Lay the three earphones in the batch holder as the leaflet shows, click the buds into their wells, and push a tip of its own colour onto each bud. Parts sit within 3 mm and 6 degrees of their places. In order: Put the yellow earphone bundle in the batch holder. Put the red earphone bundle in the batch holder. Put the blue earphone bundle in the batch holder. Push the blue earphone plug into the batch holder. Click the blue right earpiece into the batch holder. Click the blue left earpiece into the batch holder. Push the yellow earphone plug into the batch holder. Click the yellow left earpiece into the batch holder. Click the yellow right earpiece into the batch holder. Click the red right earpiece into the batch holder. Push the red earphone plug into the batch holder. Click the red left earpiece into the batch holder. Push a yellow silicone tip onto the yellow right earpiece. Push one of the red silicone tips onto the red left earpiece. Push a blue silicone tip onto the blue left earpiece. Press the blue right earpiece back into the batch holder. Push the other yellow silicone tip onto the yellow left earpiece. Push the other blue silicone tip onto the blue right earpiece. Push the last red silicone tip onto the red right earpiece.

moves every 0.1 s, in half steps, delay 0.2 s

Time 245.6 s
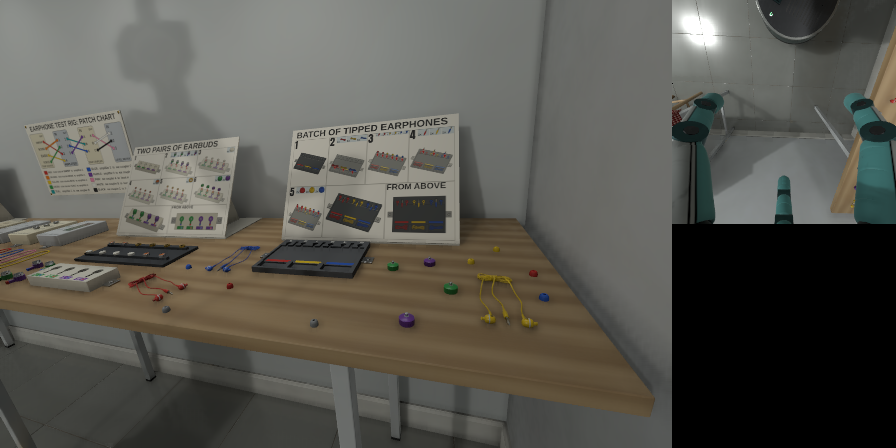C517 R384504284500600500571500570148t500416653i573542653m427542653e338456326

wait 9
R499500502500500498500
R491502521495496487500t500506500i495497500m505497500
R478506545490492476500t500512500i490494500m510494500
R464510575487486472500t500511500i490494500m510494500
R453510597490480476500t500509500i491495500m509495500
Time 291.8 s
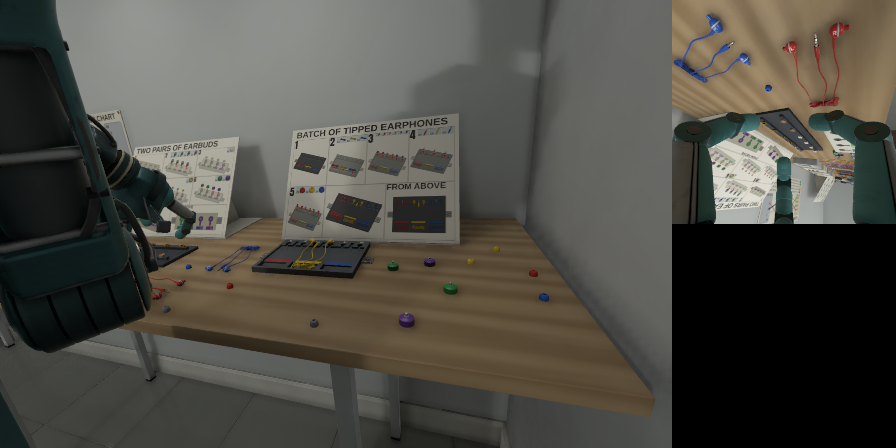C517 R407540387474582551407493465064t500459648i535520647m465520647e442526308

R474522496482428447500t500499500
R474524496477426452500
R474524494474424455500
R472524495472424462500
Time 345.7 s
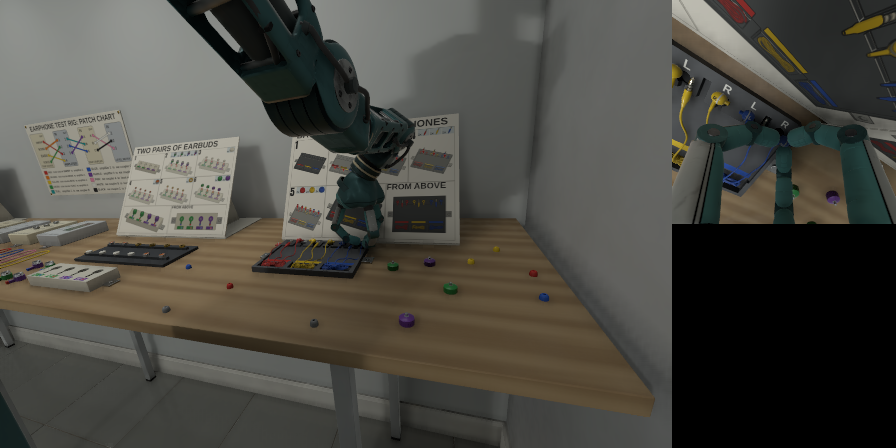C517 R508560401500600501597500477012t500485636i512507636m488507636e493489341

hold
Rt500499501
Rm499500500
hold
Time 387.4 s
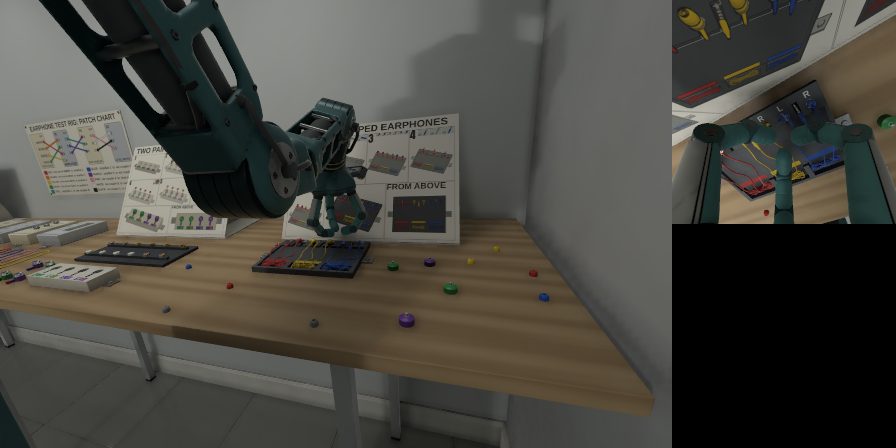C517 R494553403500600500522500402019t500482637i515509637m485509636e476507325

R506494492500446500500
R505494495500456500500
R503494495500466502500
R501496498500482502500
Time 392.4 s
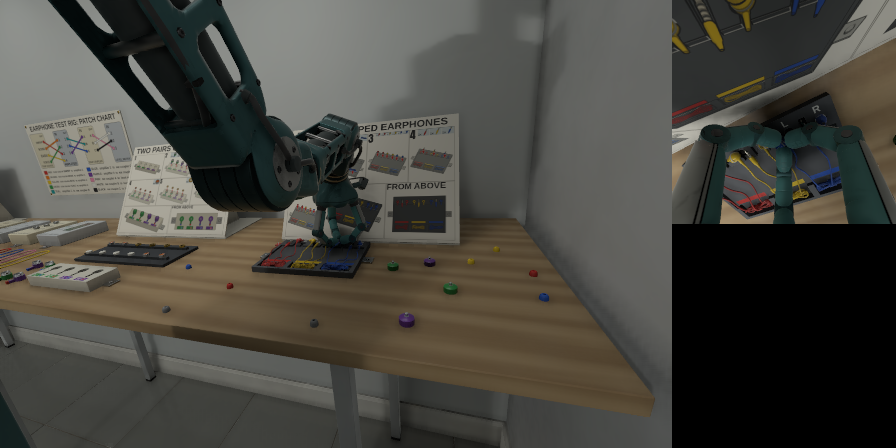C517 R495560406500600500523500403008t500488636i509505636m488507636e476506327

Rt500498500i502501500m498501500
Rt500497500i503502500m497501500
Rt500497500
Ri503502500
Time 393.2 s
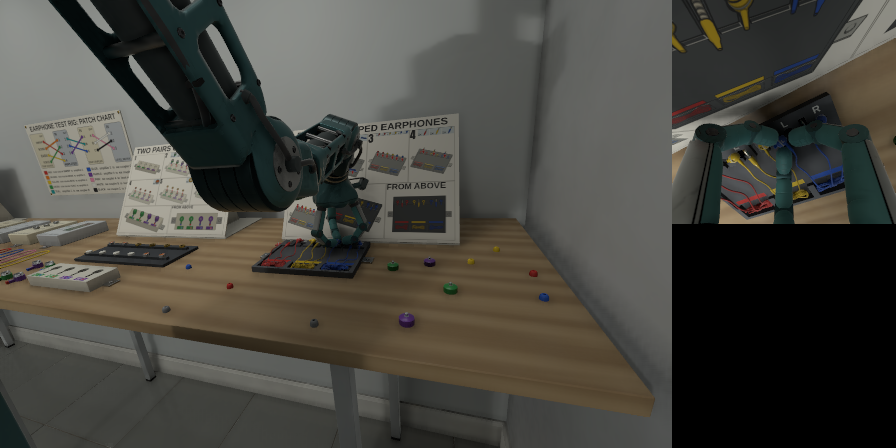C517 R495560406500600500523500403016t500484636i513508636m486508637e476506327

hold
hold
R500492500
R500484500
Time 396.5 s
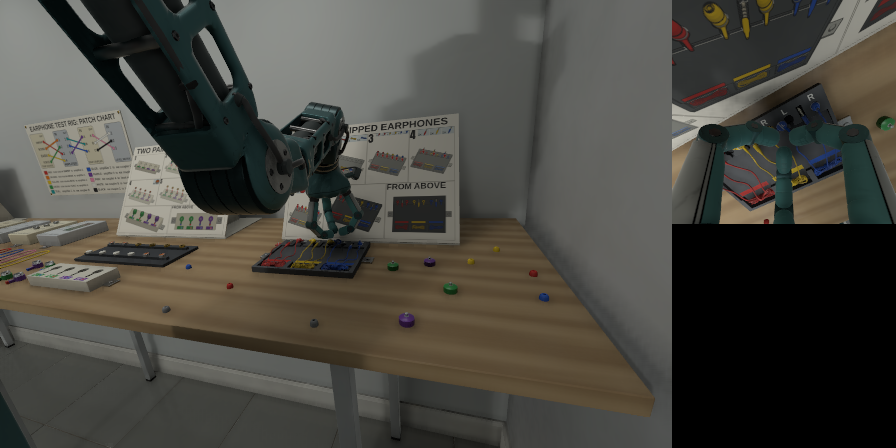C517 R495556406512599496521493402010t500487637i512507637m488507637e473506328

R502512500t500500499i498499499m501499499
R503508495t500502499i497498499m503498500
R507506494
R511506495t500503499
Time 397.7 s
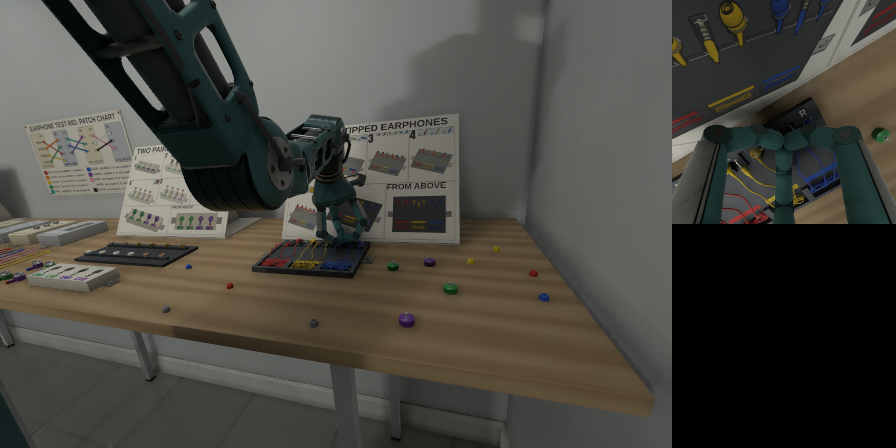C517 R498559405514599495520493402002t500490635i508504635m492504634e474506328

R509508496m497501503
hold
R503506497
hold
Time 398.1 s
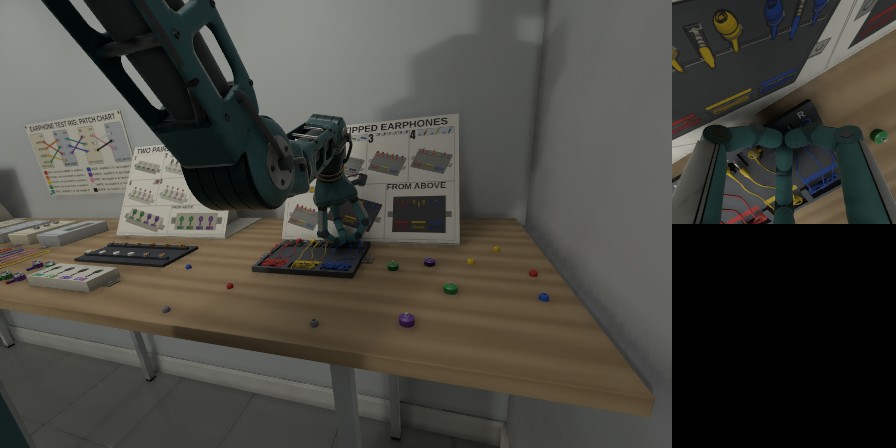C517 R499560405515599496520493402005t500488637i509505637m491505635e475506328

hold
Rm497502504
Rt500501499
R500502498t500498499i503502500m494504504
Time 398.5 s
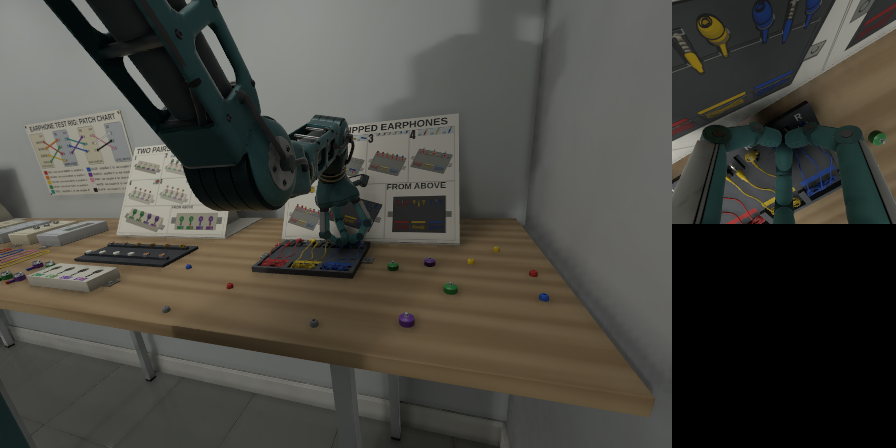C517 R500560405515599496520493402005t500488637i509505637m492505635e475506328

R495480497501500506500t500497499m492504504
R486458495503500512500m492505504
R478460493507500519500t500499500m498501500
R471480491508500523500m502499498
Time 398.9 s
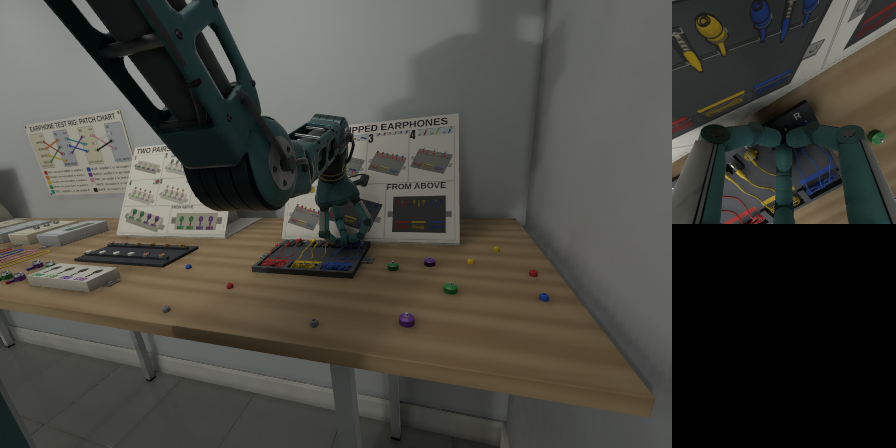C517 R499557404512599496520494402012t500486636i512507637m486508638e475506327

R480496493504500515500
R493498498501500506500
hold
R500500502
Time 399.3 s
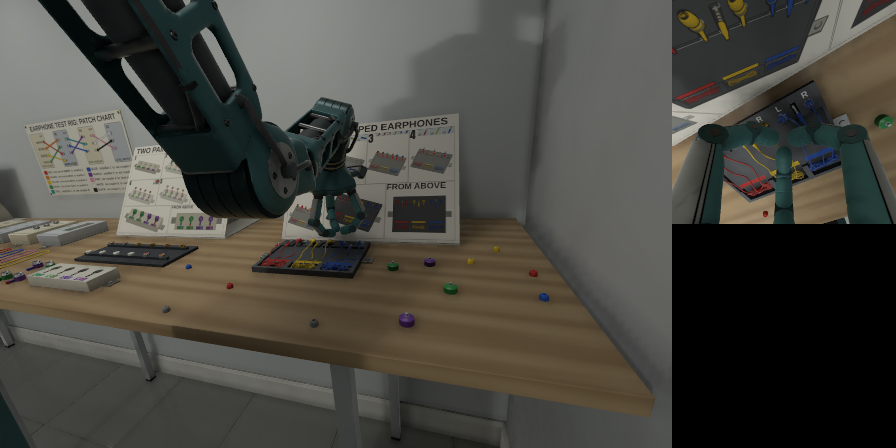C517 R495553403501600500521500402013t500485637i512507637m486508637e475507325

hold
R500500500
hold
hold
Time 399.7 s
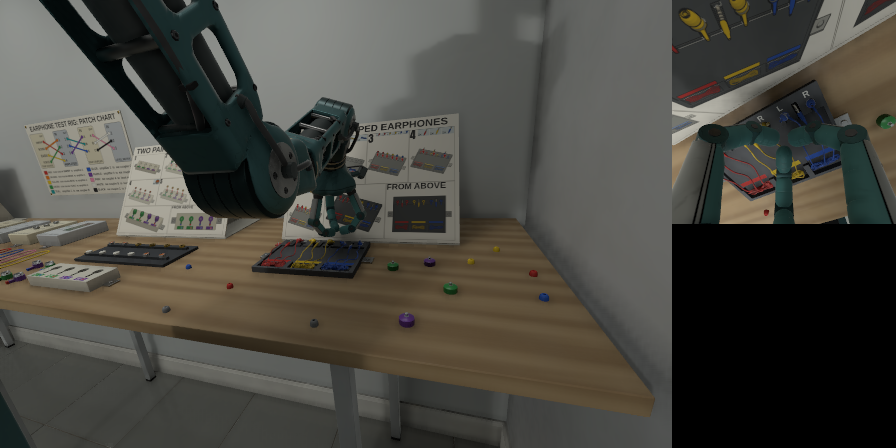C517 R494553403500600500521500402013t500485637i512507637m487508637e476507325

hold
R510510508500474500500t500499500i501501500
R518520514500450500500
R518528514500456502500
R508532506500478502500
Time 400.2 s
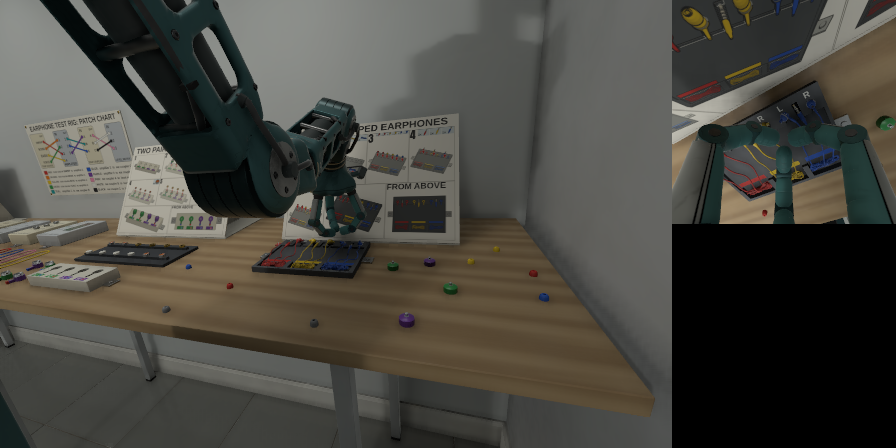C517 R495554404500600500527500404013t500485637i512507637m487508637e476507326

R502522501500492500500
hold
hold
Rt500503500i497498500m503498500
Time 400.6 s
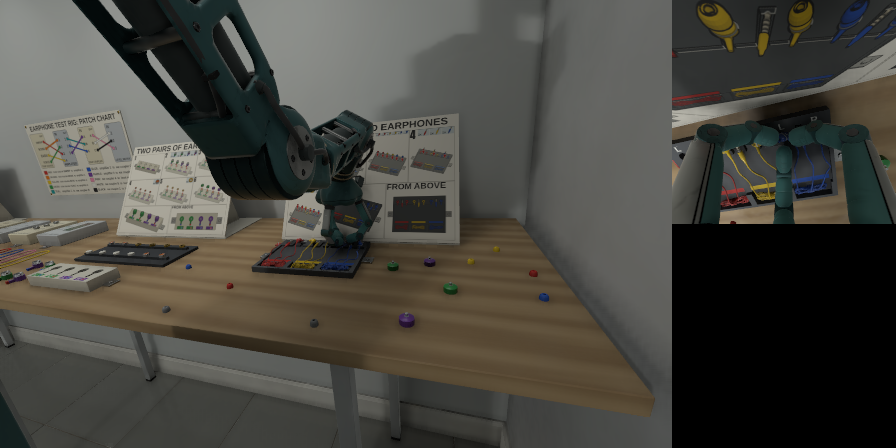C517 R497560406500600500547500412014t500484637i513508637m487508637e480504329

R500502500t500505500i495497500m505497500
Rt500505500
Rt500505500i495497500m505497500
Rt500505500i495497500m505497500
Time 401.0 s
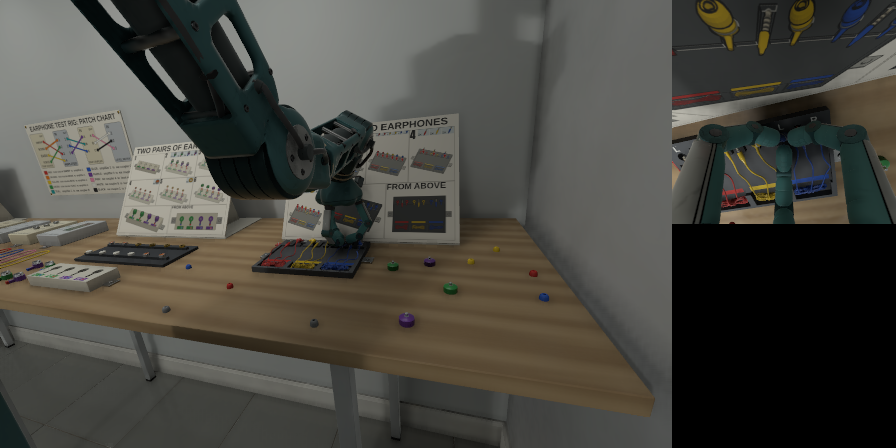C517 R497560406500600500547500412009t500487637i511506637m489506637e480504329

Rt500501500i497499500m501499499
Rt500502497i497498497m504498496
Rt500504495i495497494m507496493
Rt500504496i496497495m506497495
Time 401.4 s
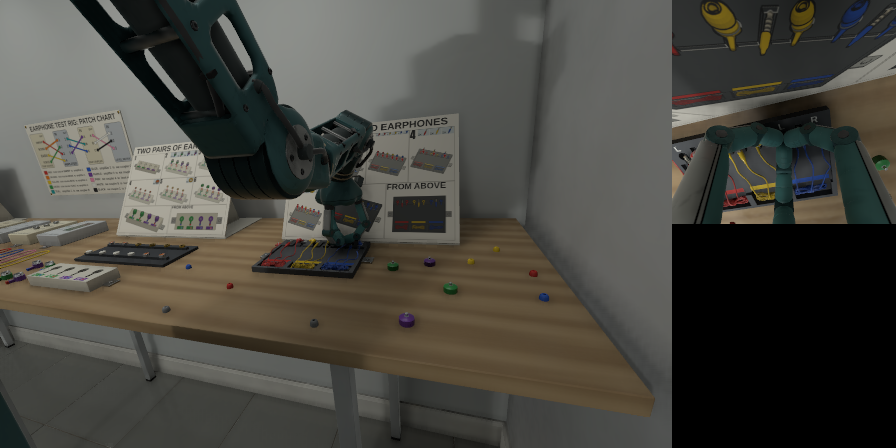C517 R497559406500600500547500411003t500489638i508504638m491505638e480504329

Ri497498497
Rm504497497
hold
Ri498499498
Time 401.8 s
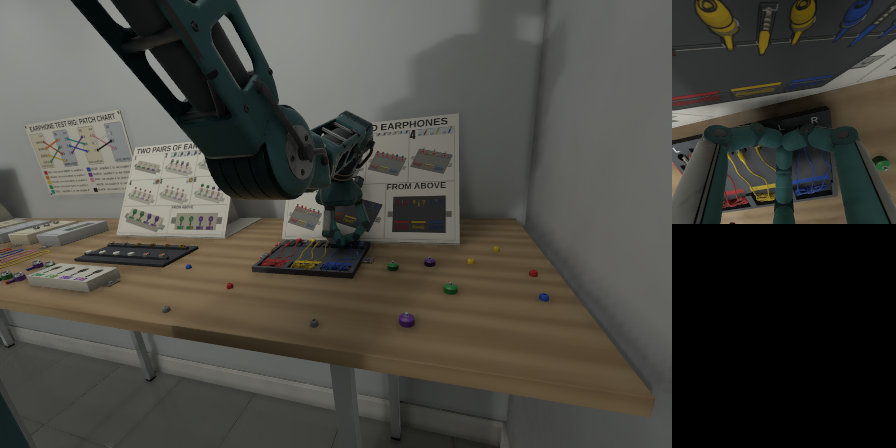C517 R497560406500600500547500411001t500489637i506503635m492505636e480504329

hold
Ri497498498
R500500500500502500500m505497497
R500502500500514500500
R500502500500528500500
R500502498500536500500t500505496
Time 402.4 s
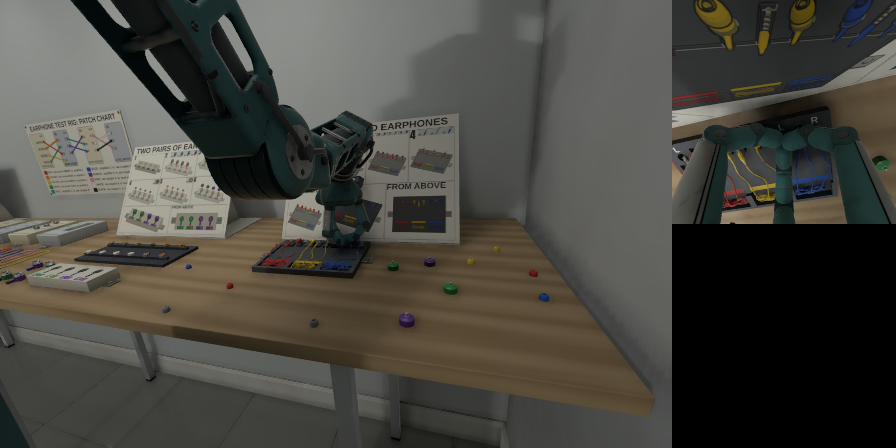C517 R497560406500600500546500411001t500489637i506503635m492505636e480504329

R500504500500536500500t500506496i496498497m506496496
R500504500500536500500t500506495i495497496
R502506500500536500500
R502506500500536500500t500506496
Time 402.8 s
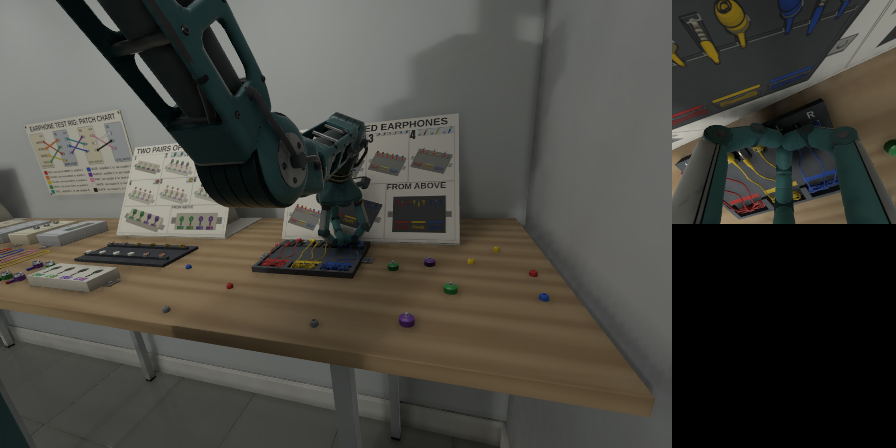C517 R497560406500600500522500402001t500489637i505503635m492505636e477506327

R502506500500534500500m507496496
R502506500500522500500m508496495
hold
R504506499500502498500
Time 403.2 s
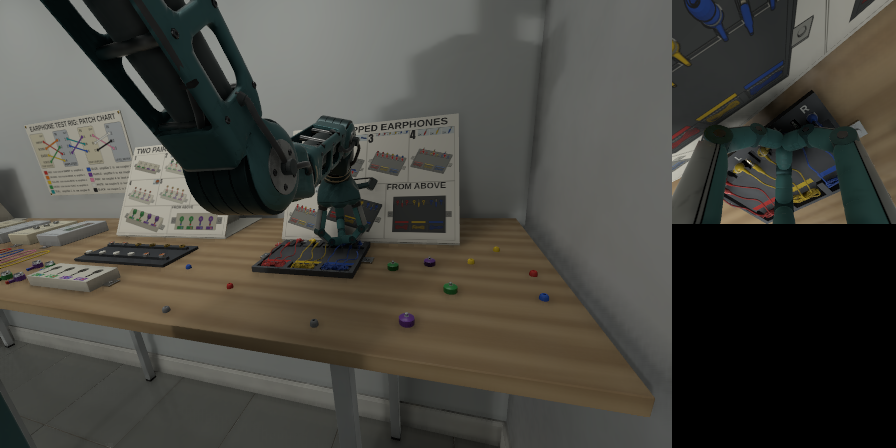C517 R497560406499600501500501400001t500490636i506503635m492505636e475507326

hold
hold
R504504499t500504498i496498498m506497496
R504502499t500501499i499499499m502499499
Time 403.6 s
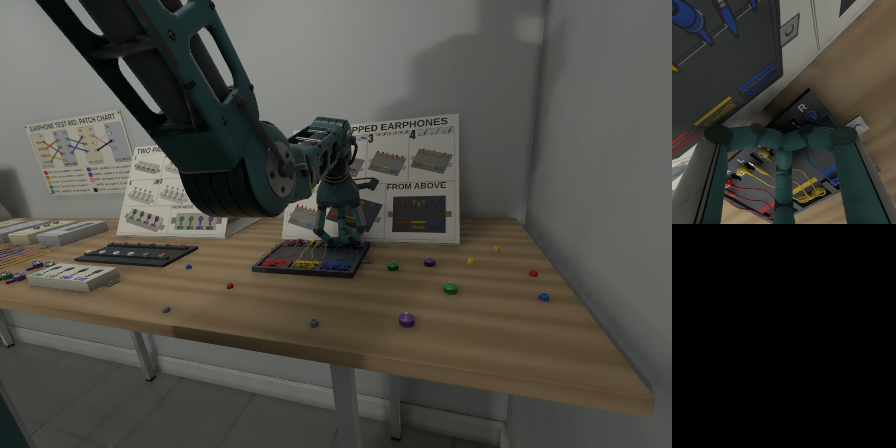C517 R497560406500600501496501400001t500490636i506503635m492505637e475507325

Rt500499500i501500500m499500500
Rt500498500i501501500m499501500
Rt500497500i502501500m498501500
Ri503502500m498501500
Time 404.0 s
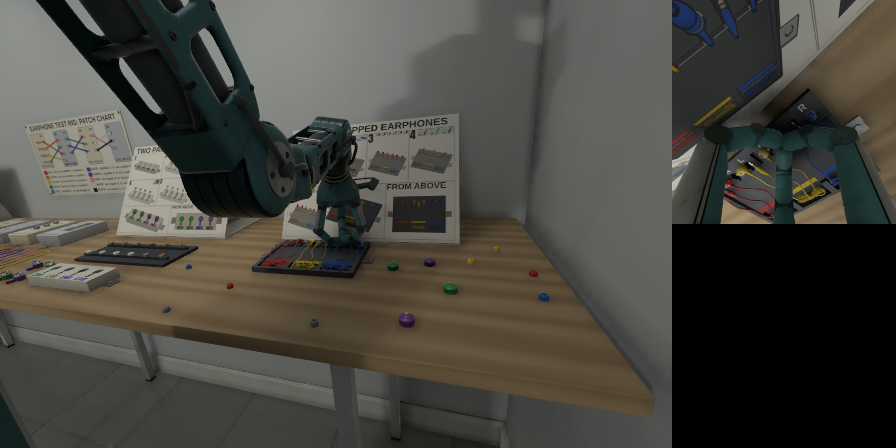C517 R497560406500600501496501400001t500490636i506503635m491505637e475507325

R500500500t500499500
hold
Ri502501501
R500490500i502501501
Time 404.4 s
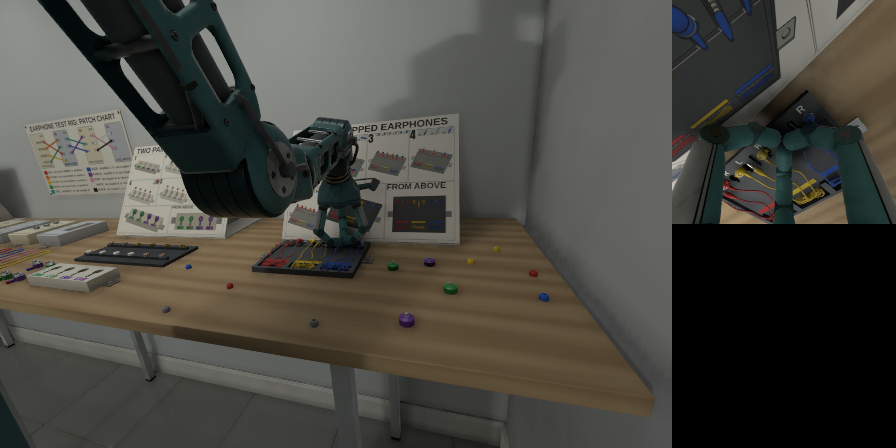C517 R497560405500600501496501400007t500487636i508505634m489506637e475507325

R500480500
R500480500i502501501
hold
hold
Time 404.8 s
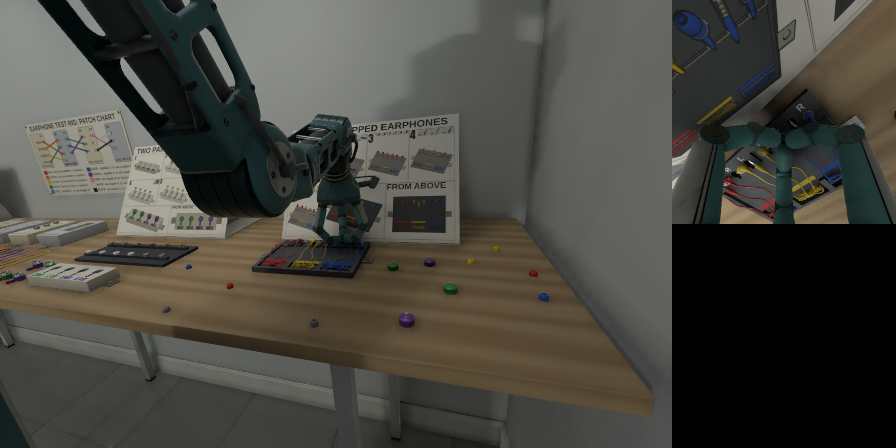C517 R497558406500600501496501400008t500487636i510506635m489506637e475507325

hold
R500510500t500504500i497498501m504498500
R500518500t500505500
Rt500505500i496498500m505497500
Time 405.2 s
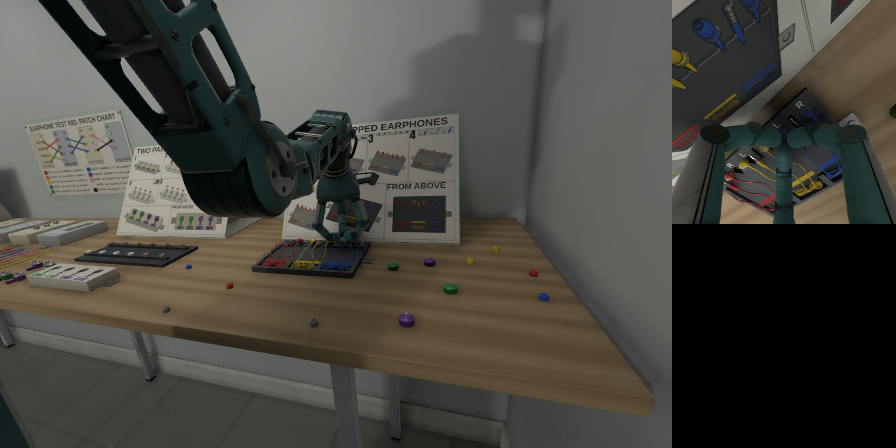C517 R497557406500600501496501400009t500487636i511506636m489506637e475507326

Rt500505500i495497500m505497500
Rt500499500
R501504498t500503497i496497496m504498496
hold
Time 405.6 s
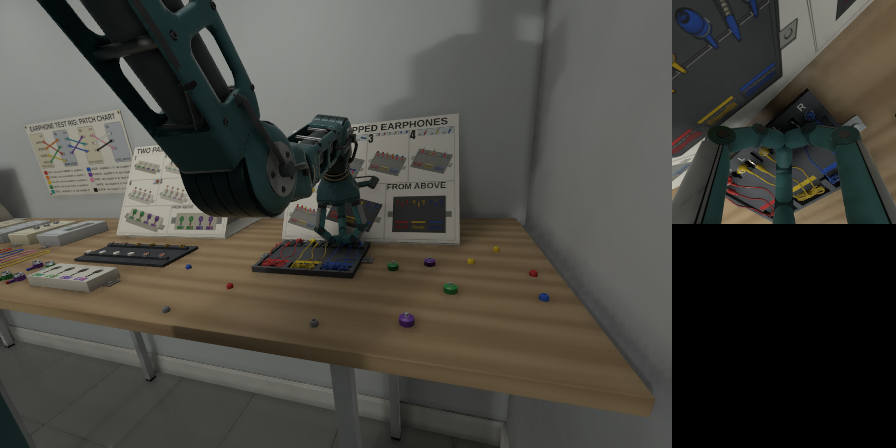C517 R497559406500600501496501400000t500492637i508504638m493504637e475507325

Rt500506497i494497495m506497496
Rt500505498m505497497
Ri495497497
Ri494497496
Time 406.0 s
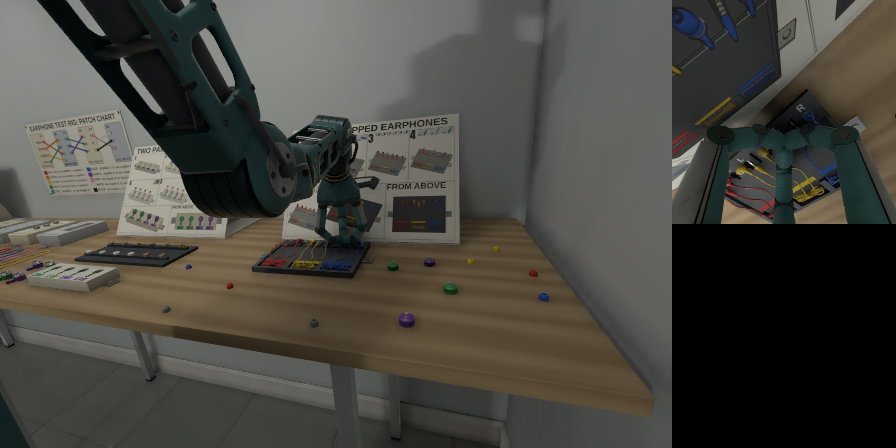C517 R497559406500600501496501400000t500492636i507504636m494503636e475507325

Rt500505497i494496495m506497496
Rt500506497i493496495m507496496
Rt500506496i492495494m507496495
Rt500507496m508495495
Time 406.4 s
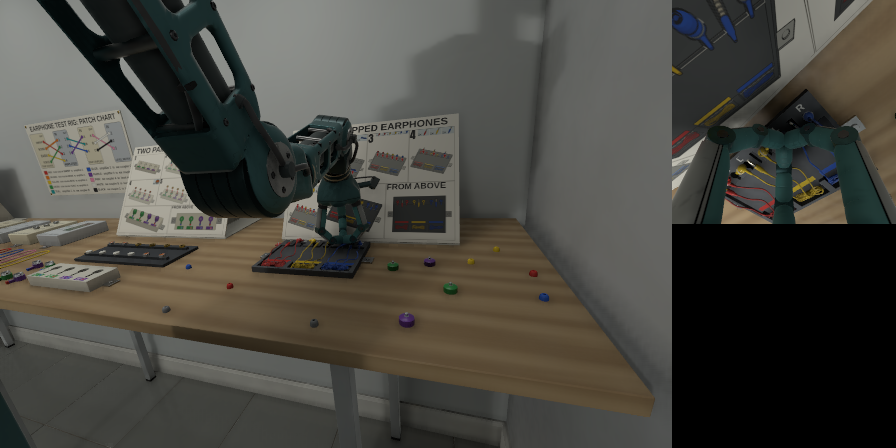C517 R497559405500600501496501400000t500492636i507504637m494503636e475507325

Ri491495493m508495494
Rt500508495i490494492m509495493
Rm510494492
Rt500509494i489494491
R500508500i488493490m511494491
R500512500t500509493
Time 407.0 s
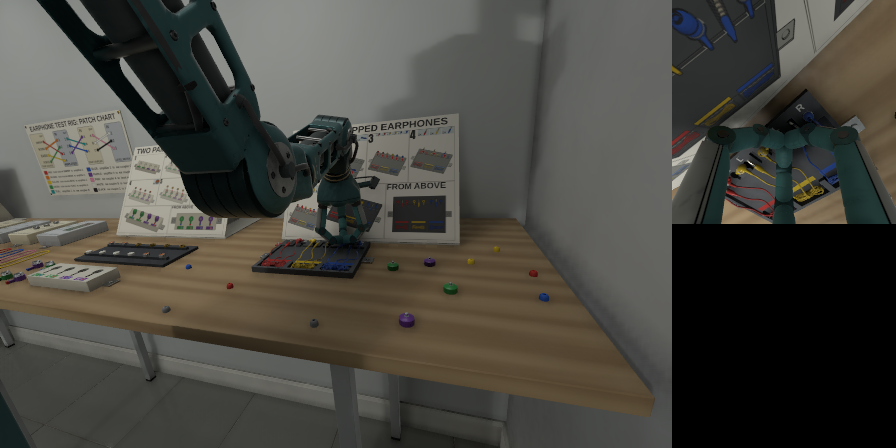C517 R497559405500600501496501400000t500492637i507504637m494503636e475507325

R500516500i488493490m512493490
R500518500498500500500t500510493i487493489m513493490
R498518500i487492489m513492489
Ri486492489m514492489
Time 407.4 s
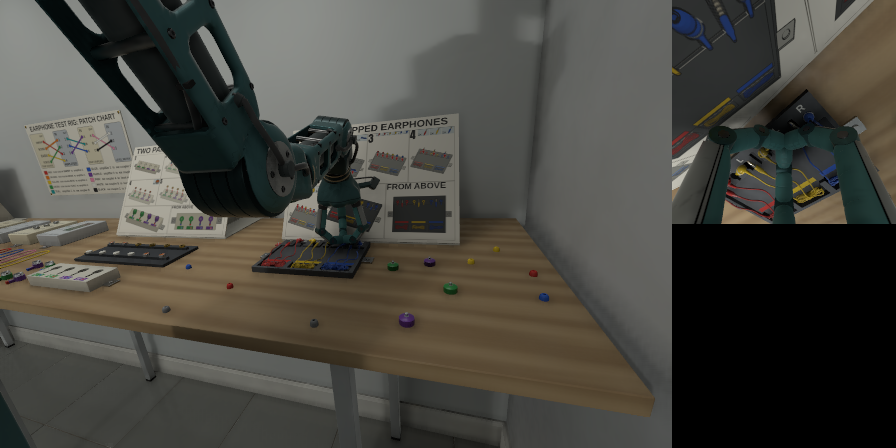C517 R497560406500600501496501400000t500493635i506504636m494503635e475507325

R498512500t500511492i486492488
R500504500i485491487m515491488
R500498500t500512492m516491487
R500492500t500512491i484491486m516491486
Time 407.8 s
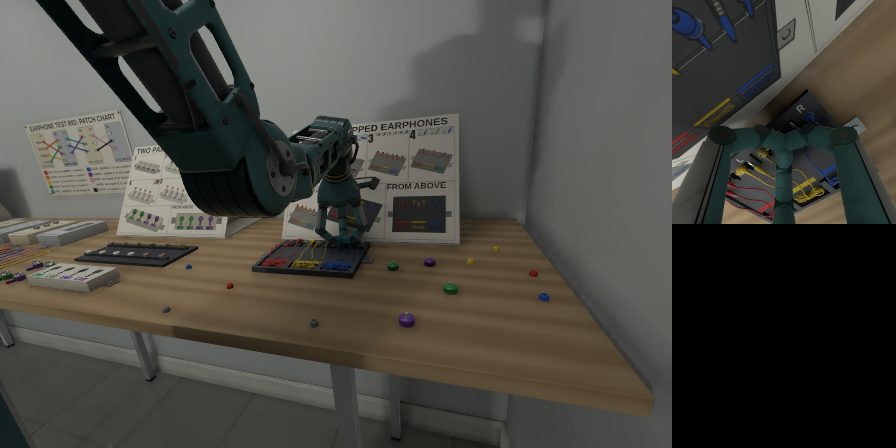C517 R497559405500600501496501400000t500493635i506504636m494503635e475507326

R498492500t500513490i483490485m517490485
Ri483490484m517490484
R500498500t500513489i482490483m518490483
Rt500514489
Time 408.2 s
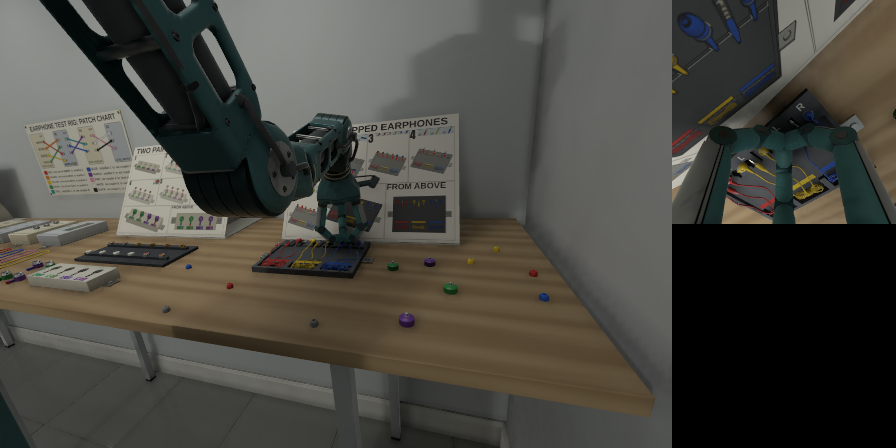C517 R497558406500600500496500400000t500493636i506503636m494503636e475507326

hold
Rt500511492i486492488m515492488
Rt500506495i491495492m509495492
R500504498t500502498i496498497m504498497
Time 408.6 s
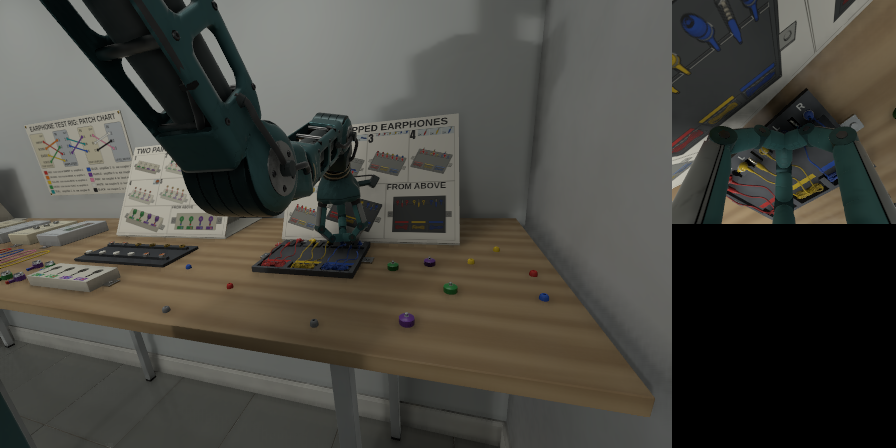C517 R497558406500600500496500400000t500494636i506503636m494503636e475507326

R500508498t500500499i499499499m501499499
R500508500
hold
Rt500506495i492495493m508495493
Rt500508495i490494492m510494493
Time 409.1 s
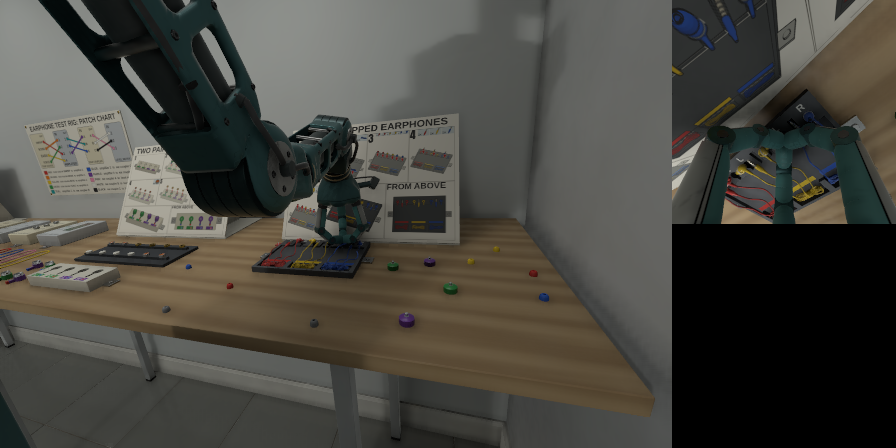C517 R497559406500600500496500400000t500492636i507504636m493504636e475507326

Rt500506496i492495494m508495495
Rt500506496i492495494m509495494
hold
R500498500t500503497i495497496m505497496
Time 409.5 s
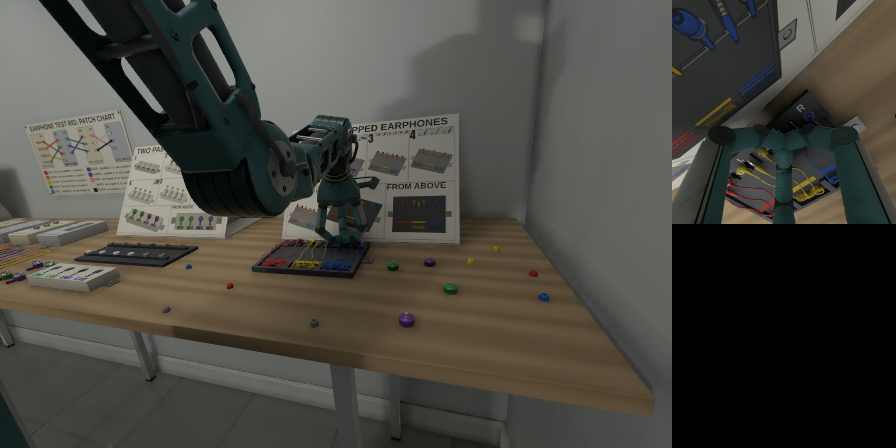C517 R497559406500600500496500400000t500493636i506504636m494504635e475507326

R500496500t500497499i502501499m498501499
R500496500t500492501i507504501m493504501
R500496500i507504501m493504501
R500496500t500495501
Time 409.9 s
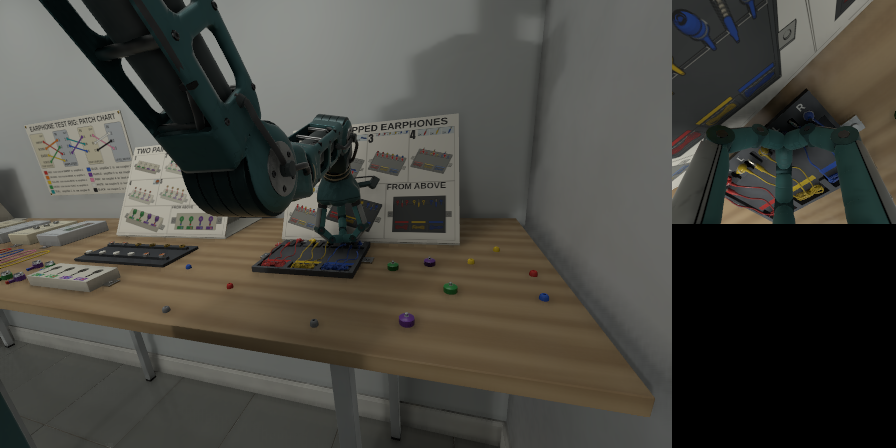C517 R497559406500600500496500400001t500491635i508504635m493504635e475507326

R500494500
R500490500
R500488500
hold
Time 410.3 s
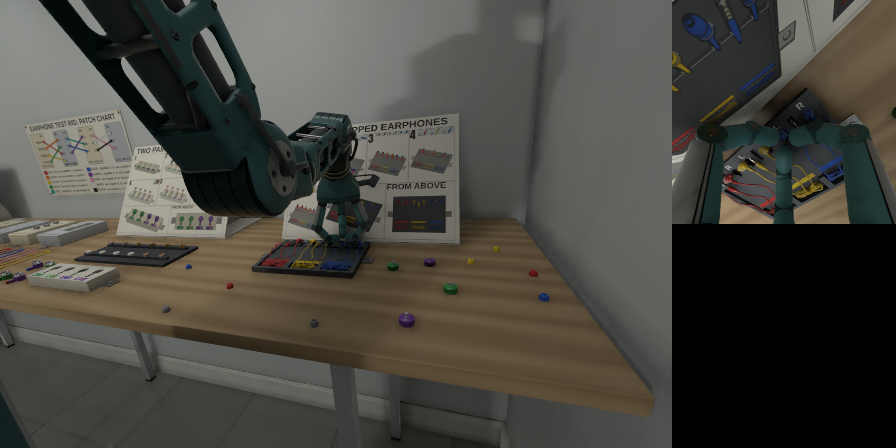C517 R497558405500600500496500400014t500484636i513508637m487508636e475507326

hold
hold
R495488495500488500500t500505500i495497500m504498500
R489478490500474500500
R487482489500470500500t500505500m504498500
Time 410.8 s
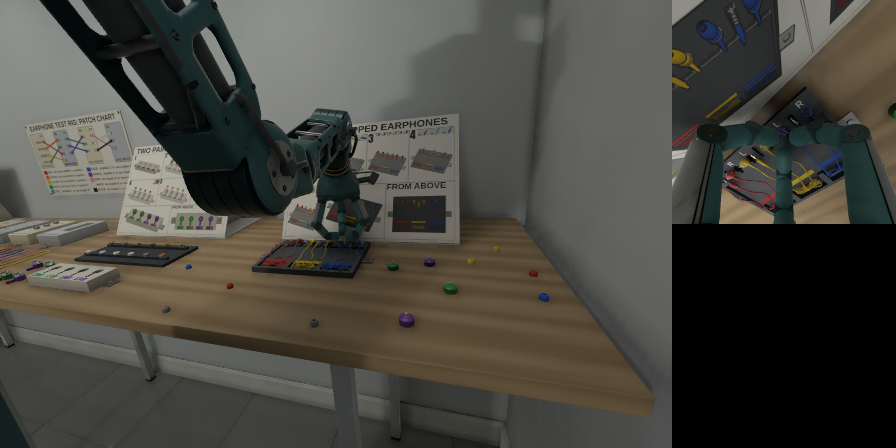C517 R497556405500600500497500400014t500485636i514508637m487508636e475507326

R487492491500474500500t500505500i495497500m504498500
R492498494500484500500t500504500i495497500m504498500
Rt500505500i495497500m504498500
R500500500t500502500i498499499m502499500
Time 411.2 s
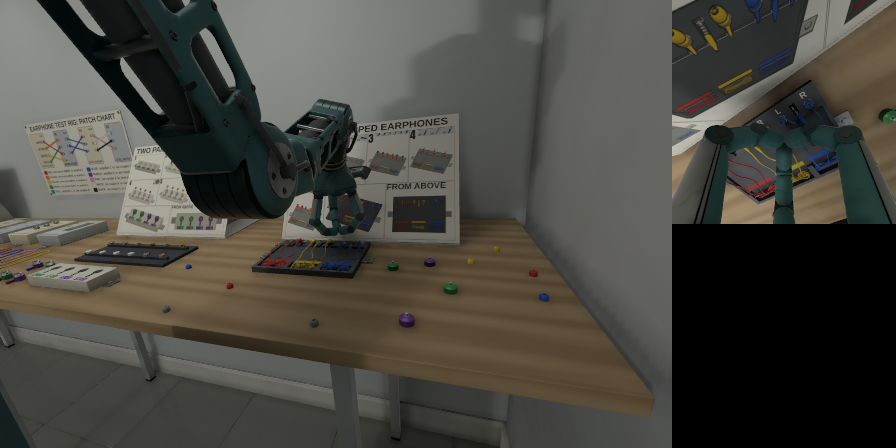C517 R494553403500600501516500401002t500491637i508504637m491505636e475508325

Rt500503498i496497496m504498497
Rt500504497i495497496
hold
Rt500503498
hold
R504502499496500499500
R524512496480502493500
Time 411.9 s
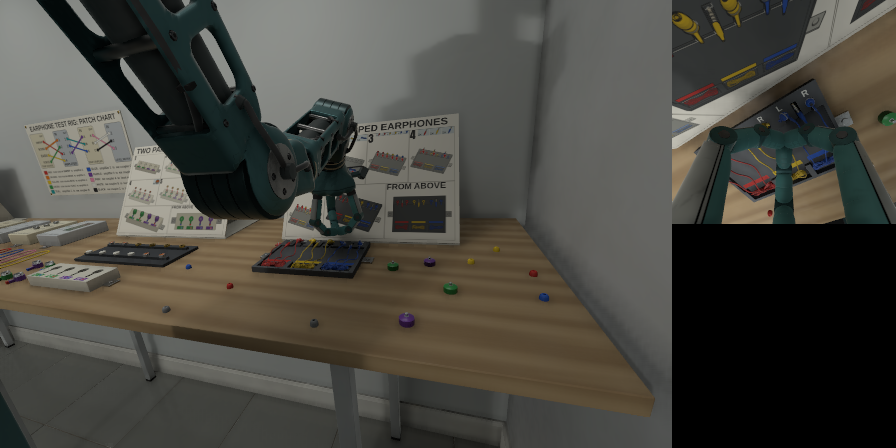C517 R494553403500600500517500401000t500493637i507504638m493504637e475508325

R542520495464504487500m504498498
R534528497470504489500
R516530498486502495500t500502498i496498497
R502522493
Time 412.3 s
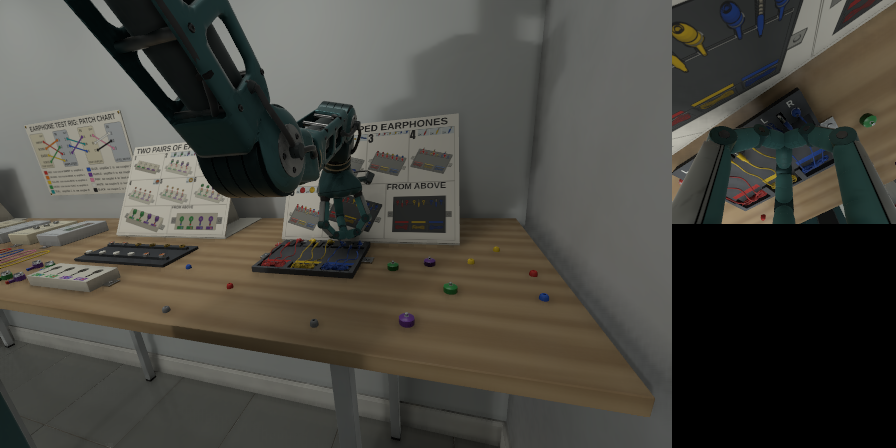C517 R500556402506598484515483403000t500493637i507504638m493504637e477503331

R498506492
R496500493t500508494i489494491m510494492
R495500495t500514490i482490484m516491485
R495502495t500516488i480488480m519489482
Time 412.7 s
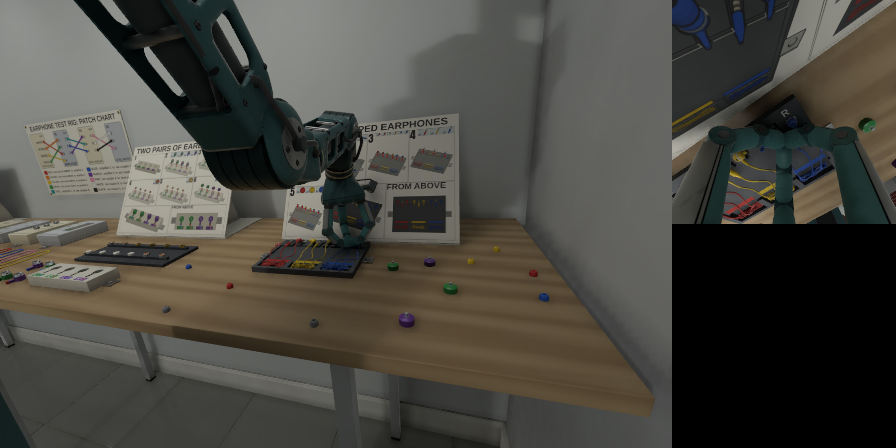C517 R501560401506598481514480403000t500492637i507504638m493504637e478502333

R495502495t500515488
R492502494
R490502494t500512490i483490484m516491485
R490502494t500508493i487493489m512493490
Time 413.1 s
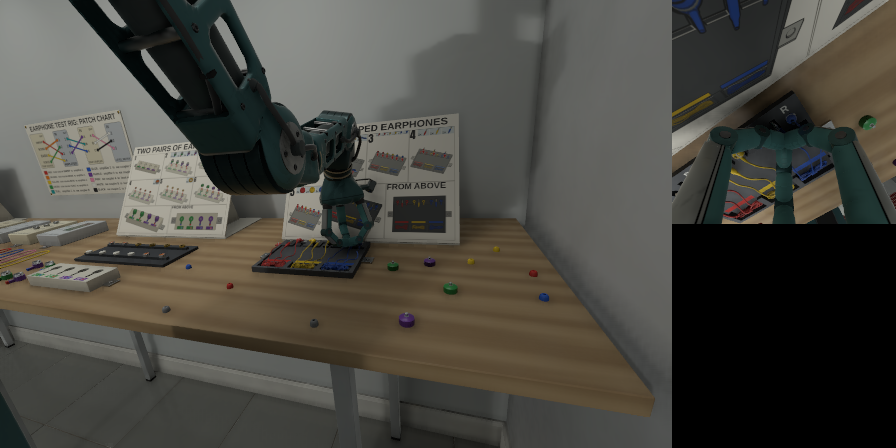C517 R500560400507598481514480403000t500494636i506503637m494504636e477503332

R489504497t500504496i493496493m506496494
Rt500500499i498499498m501499499
Rt500500499
R493498498t500500499m501499499
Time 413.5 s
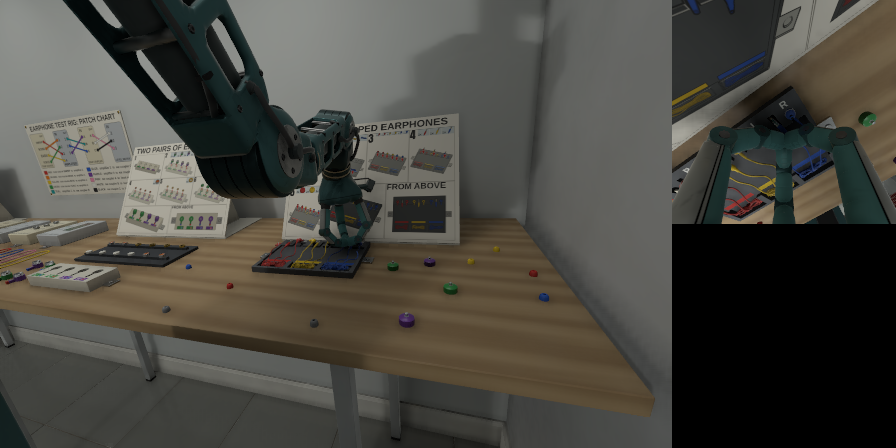C517 R499559400507598482514481403000t500494636i506504636m494504636e477504331

R494492500t500505495i491495492m508496493
Rt500510491i485491485m514492487
R498496500t500508494i489494490m510494491
Rt500503498i494497496m505497497
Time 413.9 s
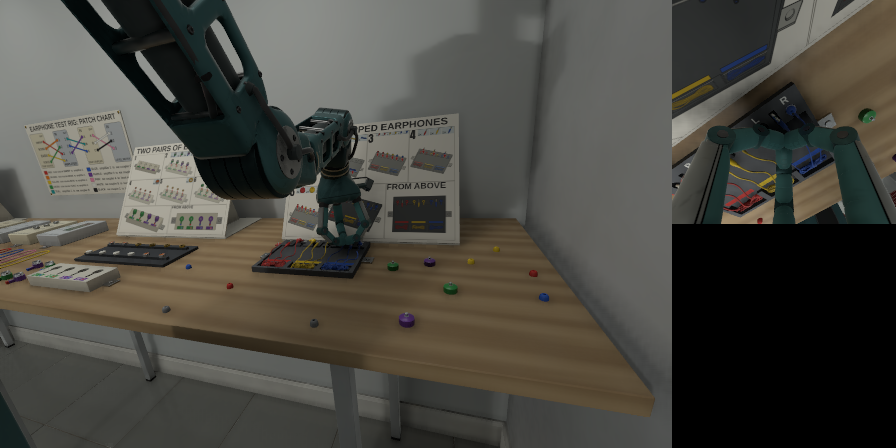C517 R498558399506598481514480403000t500493635i506504636m493504635e476504331

Rt500499500i499499499m501500500
hold
hold
R494484508509498504500
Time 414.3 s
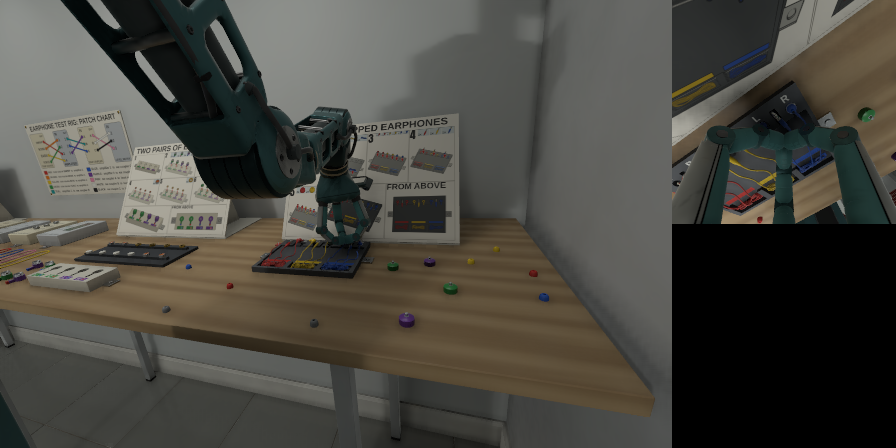C517 R498558399506598481514480403000t500492635i507504636m493504635e476504331

R487468514520498507500
R483474515527498510500t500498501i502501501m498501501
R483488513525498510500t500500501i500500501m501500501
R490496509516498506500
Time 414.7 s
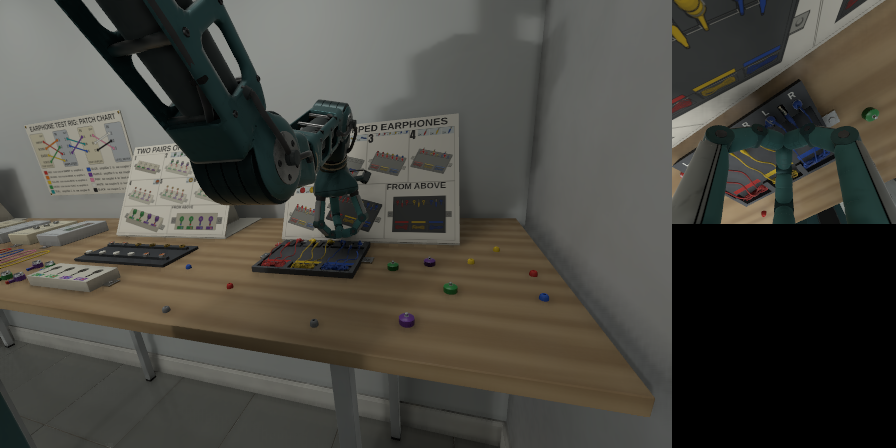C517 R496554402504599490516490402000t500491635i507504636m493504635e476505329

Rt500502501i498499500
Rt500503500m502499500
R500502500t500503496i494497494m506497495
Rt500505494i491495491m509495492
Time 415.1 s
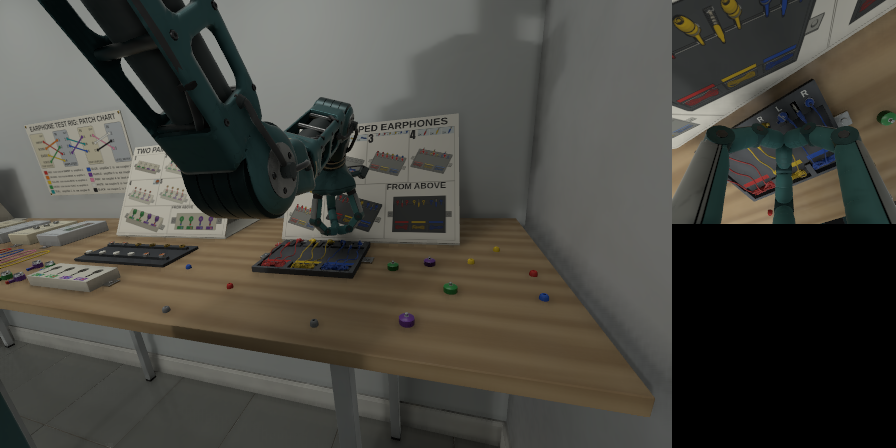C517 R495553403500600500517500401001t500491637i508504638m493504637e475507325

Rt500501498i496498497m503498497
Ri498499498m501499499
Ri498499499
R500500502500496500500t500501499
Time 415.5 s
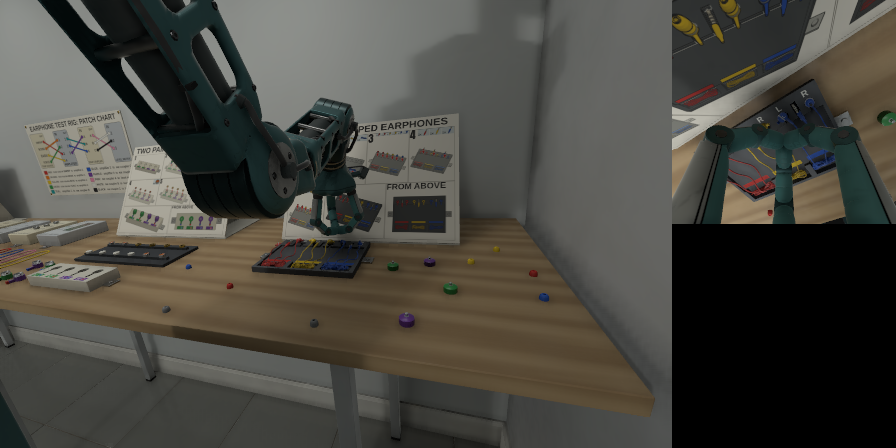C517 R495553403500600500517500401000t500491636i507504636m494504636e475507325

R508508508500470500500t500498500i501501499m499501500
R516516514500444500500t500493500i507504500m494504500
R514526513502448500500t500491501i510506501m491505501
R508532508502468501500i508505501m492505501
R502530501500486502500
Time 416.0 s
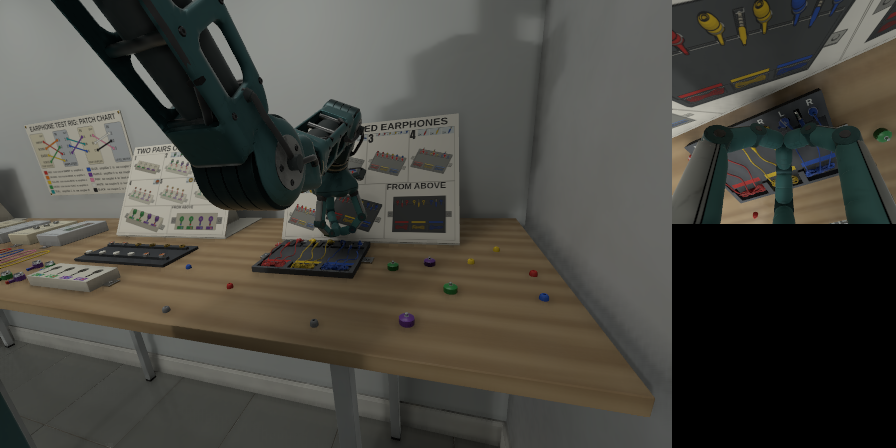C517 R497555405500600500541500409008t500487636i510506636m490506636e479504329

R500518500500496500500i501501500
R500510498
hold
R500502500i499500500
